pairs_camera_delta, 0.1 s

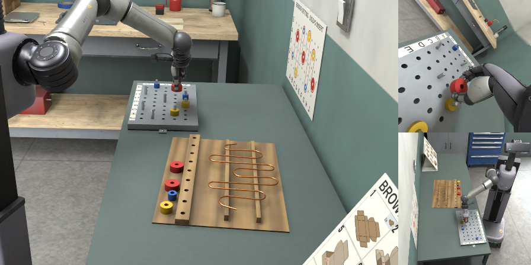R -77 -161 1720, -4 90 43, 0 -43 90, 30, tips 13 17 105, 20 59 105, 6 59 106, -8 36 47. Base. Camera 689, 4 -90 -43

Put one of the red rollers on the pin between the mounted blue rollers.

position x=-3 y=-30 z=+63 rotation rx=+0.0 ry=+4.0 rz=+1.5 grip=-15 thumb thumb_x=+1 thumb_y=+17 thumb_z=-4 index index_x=-1 index_y=-7 index_z=-2 middle middle_x=+0 middle_y=-10 middle_z=-3 ring ring_x=+0 ring_y=+0 ring_z=+0 | base forward=+0 left=+0 turn_left=+0.0
